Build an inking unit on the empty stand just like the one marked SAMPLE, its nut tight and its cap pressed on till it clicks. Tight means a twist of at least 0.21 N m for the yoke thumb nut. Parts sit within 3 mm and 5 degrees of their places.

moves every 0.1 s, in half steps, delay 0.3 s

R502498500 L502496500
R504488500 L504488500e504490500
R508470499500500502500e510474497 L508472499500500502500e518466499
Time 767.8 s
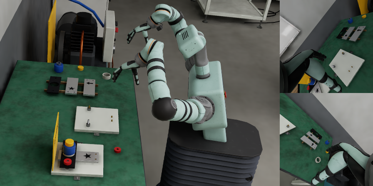C530 R524717742500600500401500511080t513490603i518589604m503590605e574699805 L513722648500600500599500489081t513510603i518411604m503410605e551708579

R510454499e516456497 L510454499e524448498
R510446499500500502500e516448495 L510446499500500502500e522440500
R504448500e514448495 L504446502e518440503
R498456500e512452495 L498456502e514448503
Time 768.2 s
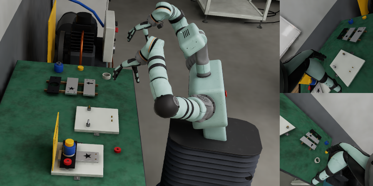C530 R525712742499600500401499511080t513490603i518589604m503590605e575696804 L513718648499600500599501489081t513510603i518411604m503410605e553704579

R494470502500500498500e510458497 L494470500500500498500e510456501
R492488503e504472500 L494488500e506470500
R496500500 L496498500
L500500500
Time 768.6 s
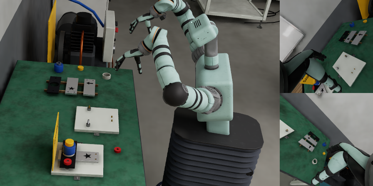C530 R525702742499600500401499511080t513490603i518589604m503590605e579685803 L514707648499600500599501489081t513510603i518411604m503410605e558691579

hold
hold
hold
B502501504
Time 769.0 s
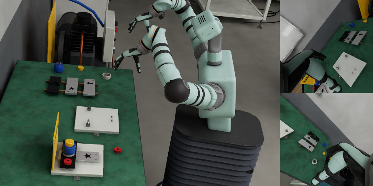C530 R524702742500600500401500511080t513490603i518589604m503590605e580681804 L513707648500600500599500489081t513510603i518411604m503410605e559687579

B506502514
B511504528
R496498496 B517507542
B521509553
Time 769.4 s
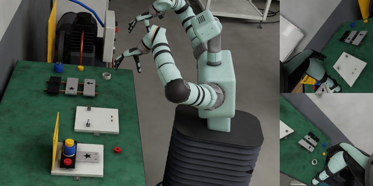C530 R524701741500600500400500510080t513490603i518589604m503590605e579681803 L513706647500600500600500491081t513510603i518411604m503410605e559687578

B525511562
B527513568
B528513572
B529513572
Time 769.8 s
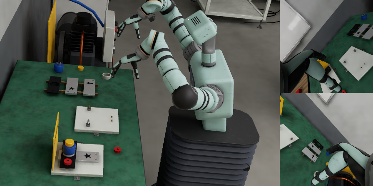C530 R508702723500600500400500496080t513490603i518589604m503590605e558681794 L511707629500600500600500504081t513510603i518411604m503410605e566687568

B528512569
B525511563
B521510555
B517508544
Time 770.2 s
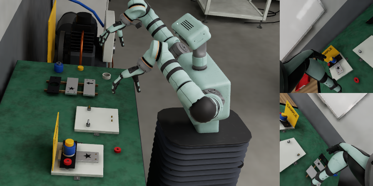C530 R493702695500600500403500477080t513490603i518589604m503590605e525681771 L514707603500600500597500523081t513510603i518411604m503410605e580687552

B513505531
B507502516
hold
hold
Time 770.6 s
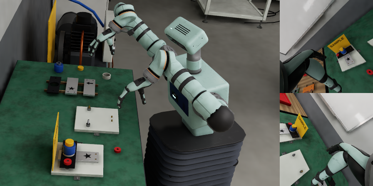C530 R483702665500600500408500460080t513490603i518589604m503590605e503681748 L520707578500600500591500540081t513510603i518411604m503410605e594687542

hold
hold
hold
hold
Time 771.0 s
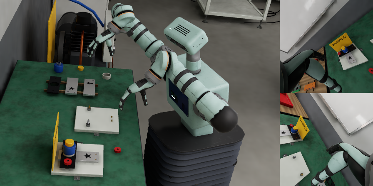C530 R483701664500600500409500458080t513490603i518589604m503590605e499681744 L521707577500600500591500542081t513510603i518411604m503410605e597687540

hold
hold
R495506514500516500500t500502501i500498501m500497500 L515498483
R486516527500536500500t500505501i500495501m500495500 L525500460
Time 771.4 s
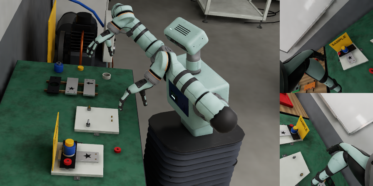C530 R482702663500600500409500458080t513490603i518589604m503590605e499681744 L521707577500600500591500542081t513510603i518411604m503410605e596687540

R481526538500554500500m500495500 L535502439
R476532546500566500500t500503501m500499500 L544504424
R472534552500572500500t500507501i500497501m500498500 L550504418
R470534554502574502500t500502500i500499500m500498500 L552504418
